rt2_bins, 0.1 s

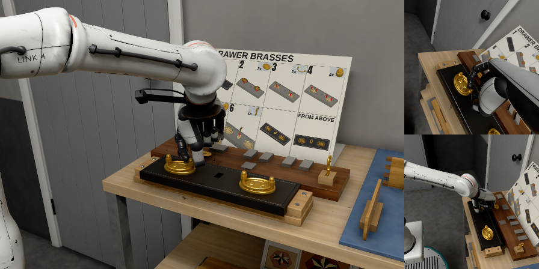R 564 -1 60, 0 0 -100, 85 53 0, 0, tips 12 57 155, 36 75 157, 9 63 102, -14 58 91, -31 57 82. Base. Camera -158 -458 471, 80 47 -37, 50 -87 -3

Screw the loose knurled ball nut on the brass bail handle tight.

0 128 128 128 128 128 128 255 128 128 128 128 129 128 128 128 128 128 128 128 128 128 128 128 128 128
